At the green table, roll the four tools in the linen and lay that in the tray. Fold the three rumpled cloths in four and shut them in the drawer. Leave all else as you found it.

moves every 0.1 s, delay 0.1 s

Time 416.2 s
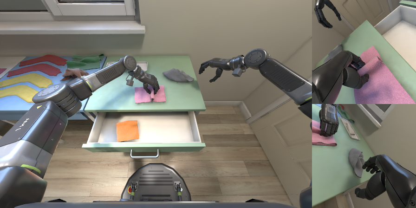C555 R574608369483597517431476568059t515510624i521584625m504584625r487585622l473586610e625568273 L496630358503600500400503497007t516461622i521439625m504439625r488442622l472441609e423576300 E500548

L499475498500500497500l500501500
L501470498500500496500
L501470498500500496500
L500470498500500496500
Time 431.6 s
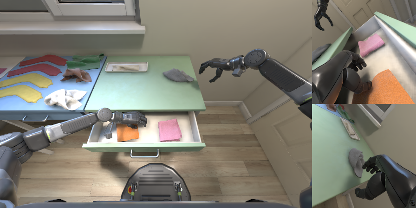C555 R575608370483597517431476568059t515510624i521584625m504584625r487585622l473586610e625569273 L479660316530595505406530483042t515481624i521424625m504424625r487423622l472421610e388594265 E500548

hold
L500501499501499499500
L500503499t499503500
L499504499
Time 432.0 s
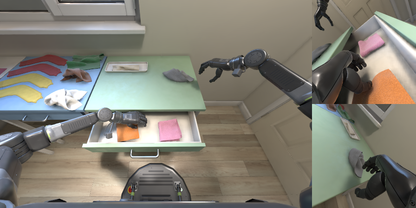C555 R575608369483597517431476568059t515510624i521584625m504584625r487585622l473586610e625569273 L479660316530595506407531483043t516482624i521424625m504424625r487423622l472421610e388594264 E500548

hold
hold
L499501499t498504501
Lt498505501
hold
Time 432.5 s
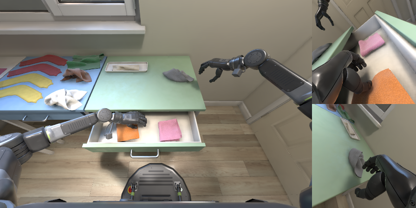C555 R575608370483597517431476568059t515510624i521584625m504584625r487585622l473586610e625569273 L479661317530595506407531483042t516481624i521424625m504424625r487423622l472421610e388594264 E500548

L499501499t497506501
L498500498
L496501498t497506500
L495501498t497507500
L495502499t498507500
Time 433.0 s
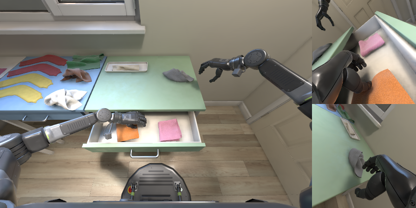C555 R575608370483597517431476568059t515510624i521584625m504584625r487585622l473586610e625569273 L478660316531595506407531483042t514481624i521424625m504424625r487423622l472421610e387594263 E500548

L495501498
L494502498
L493502498t500507500
L493502499
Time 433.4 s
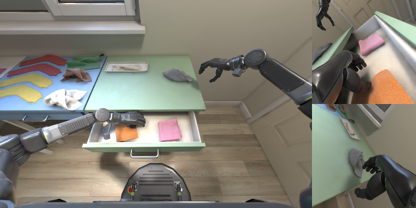C555 R575608370483597517431476568059t515510624i521584625m504584625r487585622l473586610e625569273 L476660316531595506407531483043t513482624i521424625m504424625r487423622l472421610e386594262 E500548

L494502498
L494502498t501507501
L494502498
L495502498t501508501
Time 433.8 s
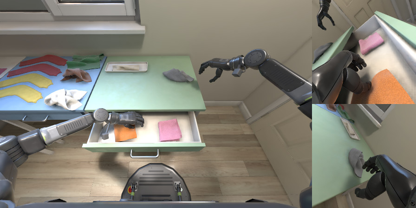C555 R575608370483597517431476568059t515510624i521584625m504584625r487585622l473586610e625569273 L474660316531595506407531483043t514482624i521424625m504424625r487423622l472421610e386593261 E500548

L496502498t501508501
L497502498
Lt501508501
hold
Lt501509500
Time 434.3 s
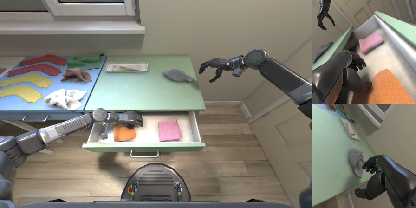C555 R575608370483597517431476568059t515510624i521584625m504584625r487585622l473586610e625569273 L474660316531595506407531483044t515483624i521424625m504424625r487423622l472421610e385593261 E500548

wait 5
L498502498
L497502498
L496501498
L494502498t501508501
L493502498
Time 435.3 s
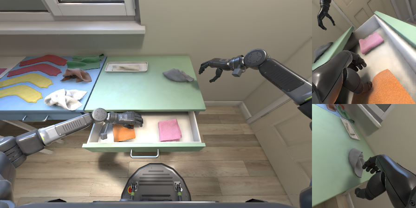C555 R575608370483597517431476568059t515510624i521584625m504584625r487585622l473586610e625569273 L473660316531595506407531483045t515483624i521424625m504424625r487423622l472421610e385593261 E500548

L492502499
L492503499
L492503499
L492503499t499508500
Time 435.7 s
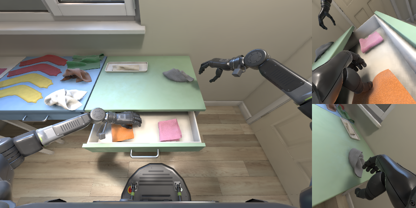C555 R575608370483597517431476568059t515510624i521584625m504584625r487585622l473586610e625569273 L471660316531595506407531483044t516483625i521424625m504424625r487423622l472421610e384593260 E500548

L491503499
L491503500
L492503500t498508500
L492503499
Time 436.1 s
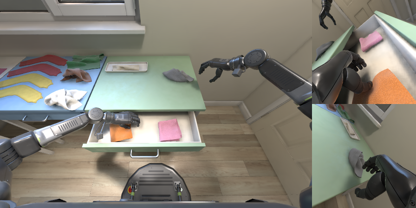C555 R575608370483597517431476568059t515510624i521584625m504584625r487585622l473586610e625569273 L468660317531595506407531483044t517483624i521424625m504424625r487423622l472421610e384593259 E500548

L493503498
L494502499t498509500
Lt498509500
hold
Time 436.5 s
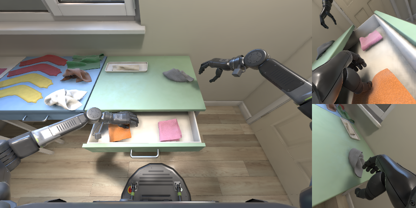C555 R575608370483597517431476568059t515510624i521584625m504584625r487585622l473586610e625569273 L466660317531595506407531483044t515483624i521424625m504424625r487423622l472421610e383592258 E500548

hold
L499494499t498508501
L499487498
L498478495500501500500
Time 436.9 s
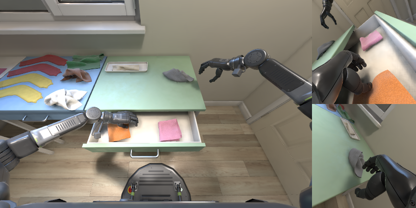C555 R575608370483597517431476568059t515510624i521584625m504584625r487585622l473586610e625569273 L466658316530595506407531483050t514489625i521424625m504424625r487423622l472421610e382591257 E500548

L497472493t499500500
L496467491499500500500t501494500
L497468489498499500500t502493499
L497467492496497500500t502494499
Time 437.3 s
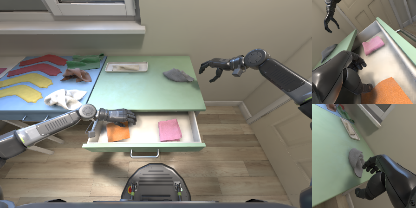C555 R575608369483597517431476568059t515510624i521584625m504584625r487585622l473586610e626568273 L465647313530595505406531482047t514486625i521424625m504424625r487423622l472421610e378584255 E500548

L497467496495495500500
L498467500493493500500t500499500e493480500
L498467502491491499500
L498467503491491499500
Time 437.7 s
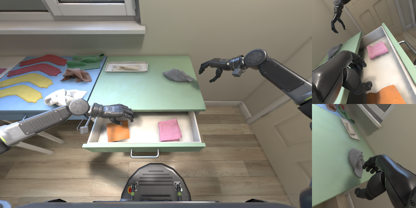C555 R575608370483597517431476568059t515510624i521584625m504584625r487585622l473586610e625569273 L464634313530595499409529471044t515483624i521424625m504424625r487423622l472421610e375577254 E500548

L498467503491491499500
L498469505491491498500
L498472506491490498500
L498479508491491497500
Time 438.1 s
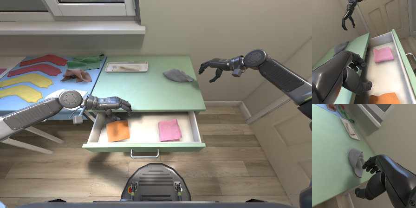C555 R575608370483597517431476568059t515510624i521584625m504584625r487585622l473586610e625569273 L463622315533594491414526456044t515483624i521424625m504424625r487423622l472421610e374572254 E500548

L498484510491491497500
L498488513490491497500
L499490513490491496500t500499500i500501500
L499492513491492496500
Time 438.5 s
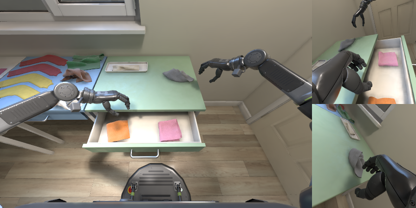C555 R575608370483597517431476568059t515510624i521584625m504584625r487585622l473586610e625569273 L463616319539590483422523442044t515483624i521424625m504424625r487423622l472421610e374571256 E500548

L498492513491491495500
L497492513492491495500
L497493513492491495500
L498492513492491495500
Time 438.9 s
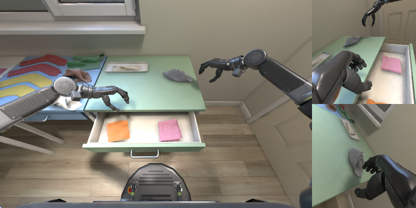C555 R575608370483597517431476568059t515510624i521584625m504584625r487585622l473586610e626569273 L462613324548585477431520430043t515482624i521424625m504424625r487423622l472421610e375572258 E500548

L498492513491491494500m500501500
L498492513492491494500
L498493513492491493500
L498493513493490493500e500498502
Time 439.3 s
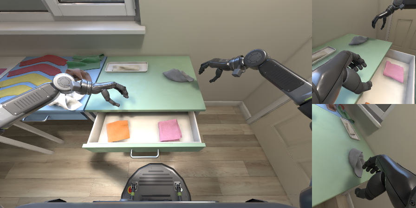C555 R575608370483597517431476568059t515510624i521584625m504584625r487585622l473586610e626569273 L462610330558578474442517420042t515482624i521424625m504424625r487423622l472421610e376573259 E500548

L497493512493490493500
L497492512493490493500
L497492512493490492500r500501500l500501500
L498493512494490492500
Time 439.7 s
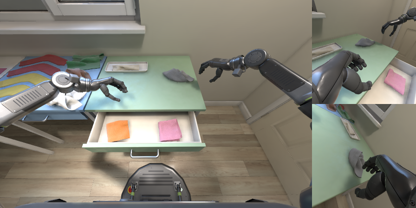C555 R575608369483597517431476568059t515510624i521584625m504584625r487585622l473586610e626568273 L461607335569568476455513411042t515482624i521424625m504424625r487423622l472421610e376572260 E500548

L498493512494490492500
L498492511494490491500
L498493511495490491500
L498494510496491492500
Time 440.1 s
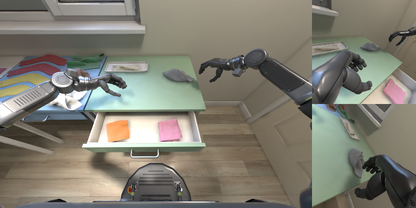C555 R575608369483597517431476568059t515510624i521584625m504584625r487585622l473586610e626568273 L461604340580558481470510405042t515482624i521424625m504424625r487424622l472422610e376573259 E500548

L498494509497493493500
L498495506497494495500
L499497504498496496500
L500498501499498498500
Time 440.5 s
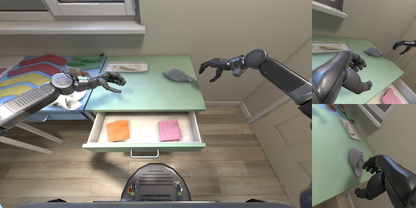C555 R575608369483597517431476568059t515510624i521584625m504584625r487585622l473586610e626568273 L460602344585550486479508403042t515482624i521424625m504424625r487424622l472422610e376574259 E500548

hold
hold
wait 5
R499502502500499500500t500499500m500501500l500501500
R499506504500498500500t500498500i500501500r500501500
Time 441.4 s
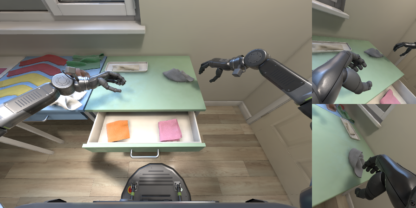C555 R575608369483597517431476568059t515510624i521584625m504584625r487585622l473586610e625569273 L460602344586550486479508403042t515482624i521424625m504424625r487424622l472422610e376574259 E500548

R498511508500496500500m500501500
R498513510500495500500i500502500m500501500r500502500l500501500
R498515511500495500500i500501500m500501500r500501500 L501499499
R498514510500495500500t500499500i500501500m500502500r500501500l500501500
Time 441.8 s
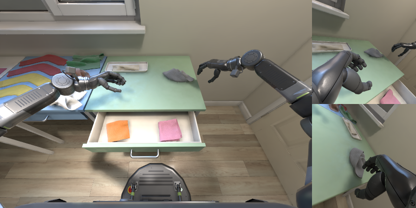C555 R574613373482597516427476564062t515508624i521586625m504585625r487586622l473588609e621572278 L460602344586550486479508403042t515482624i521424625m504424625r487424622l472422610e376574259 E500548

R497514510500495499500m500501500
R497514511500495499500t500498500i500501500m500501500r500501500l500501500
R498514511500495499500m500501500
R498515511500496500500i500502500r500502500l500501500
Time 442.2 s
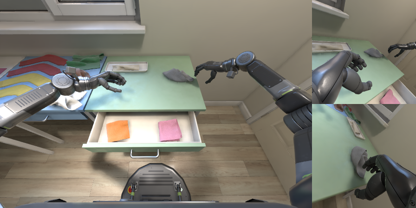C555 R573619378482597514423477559064t515507624i521586625m504586625r487587622l473589609e614575284 L460602344586550486479508403042t515482624i521424625m504424625r487424622l472422610e376574259 E500548

R498514511500496500500i500501500m500501500
R498514511500495500500t500499500i500501500m500501500
R498512510500495499500l500501500
R498511508500496499500
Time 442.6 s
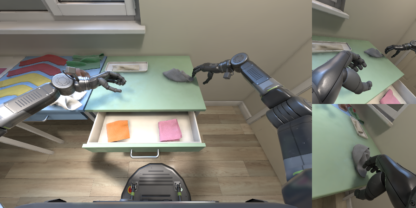C555 R572625382480597512419477554066t515506624i521588625m504588625r487588622l473590609e605577290 L460602344586550486479508403042t515482624i521424625m504424625r487424622l472422610e376574259 E500548

R499508506
R499505504501499500500
R500501502501499500500
hold
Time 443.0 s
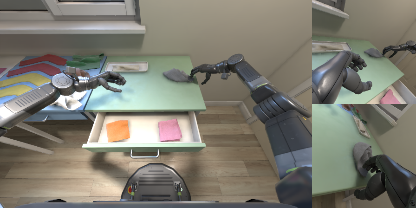C555 R571629385481597512417477551067t515506624i521588625m504588625r487589622l473589609e600578293 L460602344586550486479508403042t515482624i521424625m504424625r487424622l472422610e376574259 E500548

R500498499
hold
hold
R500504499
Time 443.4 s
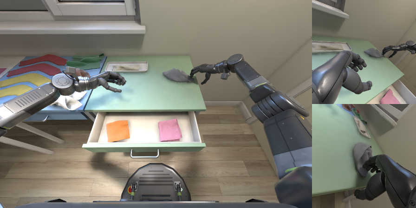C555 R572629385481597512417477551067t515506624i521588625m504588625r487589622l473589609e600578293 L460602344586550486479508403042t515482624i521424625m504424625r487424622l472422610e376574259 E500548

R500509499499500500500
R499511499
R499508500
R499504500
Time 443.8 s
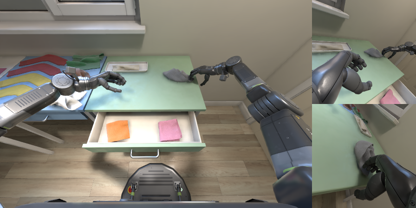C555 R571633385481597511417478551067t515506624i521588625m504588625r487589622l473589609e597579294 L460602344586550486479508403042t515482624i521424625m504424625r487424622l472422610e376574259 E500548

R500501499
hold
hold
hold
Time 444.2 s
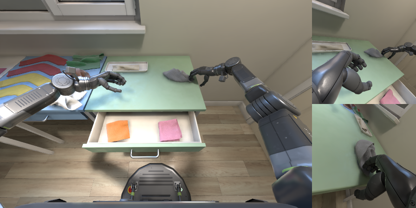C555 R571633385481597511417478551067t515506624i521588625m504588625r487589622l473589609e597579295 L460602344586550486479508403042t515482624i521424625m504424625r487424622l472422610e376574259 E500548

hold
hold
hold
R501498499
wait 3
R500501499
R499503499
R498504499501501500500
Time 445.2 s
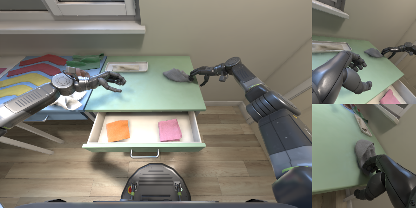C555 R571634385481597511417478551067t515506624i521588625m504588625r487589622l473589609e596579295 L460602344586550486479508403042t515482624i521424625m504424625r487424622l472422610e376574259 E500548

R499504499
R500503499
hold
R501502498m500500501 L500499500
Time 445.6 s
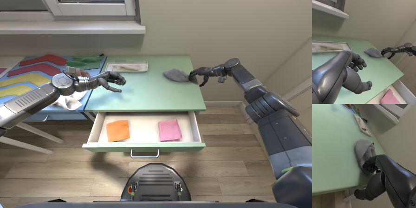C555 R571634386480597513417477551067t515506624i521588625m504588625r487589622l473589609e596580295 L460602344586550486479508403042t515482624i521424625m504424625r487424622l472422610e376574259 E500548

R502502496500500501500
R504503495501500502500t500501501i500499501m500499501r500499500l499500500
R505504493501500503500i500498501
R505504492502500503500t500503500i500498500m500499500r500496500l500497500
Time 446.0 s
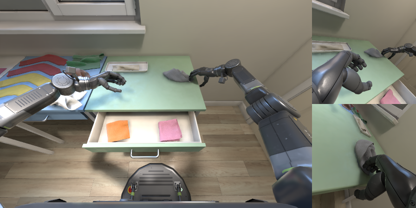C555 R572635385478597514418474551068t515506624i521589626m504589626r487588622l473588609e599581293 L460602344586550486479508403042t515482624i521424625m504424625r487424622l472422610e376574259 E500548

R506504492502500503500t501509500i500495500m500497500r500495500l500497500
R507504492502500504500t500501500i500497500m500495500r500499500l500501499
R507504491502500504500t500502500i500498500m500498500r500498500l499501499
R507504491502500505500t500507499i500495500m500496499r500498500l499501498
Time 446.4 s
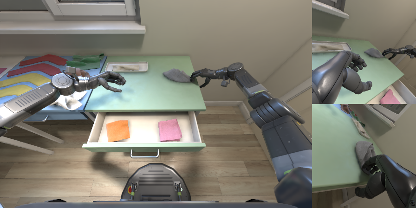C555 R573635383472595517420467550062t515511625i521588626m504588626r487585622l474583611e602584289 L460602344586550486479508403042t515482624i521424625m504424625r487424622l472422610e376574259 E500548

R507505491503499505500t500499500i500496500m500495500r501500500l499504498
R507505491503500505500t500504500m500497500r500498500l499501498
R507505491503500504500t500496500i500496500m500496500r500500499l499502499
R507505491502500504500t500499500i500495500m500495500r500499500l500499500
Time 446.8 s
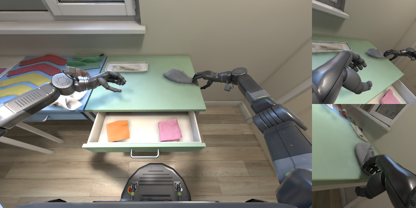C555 R575636380466591522423459548058t515514624i521586625m504587625r488583622l473584609e605588286 L460602344586550486479508403042t515482624i521424625m504424625r487424622l472422610e376574259 E500548

R506506491502500504500t500504500i500497500m500498500r500498500l500498500
R506506491502500504500t500501500i500498500m500498500r500499500l500499500
R507505491503500504500t500501500m500499500r500498500l500498500
R506505492502500504500t500505499i500495500m500496500r500498500
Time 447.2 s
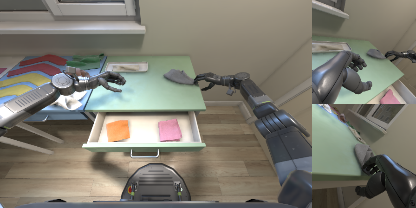C555 R577637378459588526425452546057t515515624i521586625m504587625r487581621l473583609e607590283 L460602344586550486479508403042t515482624i521424625m504424625r487424622l472422610e377574259 E500548

R505504492502500504500t500499500i500497500m500498500r500499500l500499500
R505504493501500503500t500499500i500495500m500495500r500499500
R505504493501500502500i500495500
R503504495501500501500
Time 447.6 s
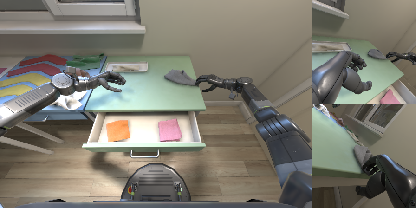C555 R579637376454584528429446545056t515515624i521585625m504586625r488581621l473582609e608592280 L460602344586550486479508403042t515482624i521424625m504424625r487424622l472422610e376574259 E500548

Ri500495500m500495500
Ri500495500
R501503498
Rt500502500i500498500m501499500r500499500l500499500
Rt500508499i500495500m501497499
R502503498499499500500t500499500m500495500
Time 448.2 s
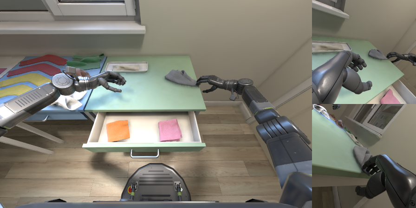C555 R579637375453583530429445544054t515516624i521584625m504585625r488580621l473582609e608593280 L460602344586550486479508403042t515482624i521424625m504424625r487424622l472422610e376574259 E500548

R502503499500499502500t500497500m500495500
R502503500502499505500t500498500i500499500m500495500r500498500l500498500
R502503500504500507500t500501500i500501500m500495500
R504503500504500508500t500503500i500501500m500495500r500496500l500497500
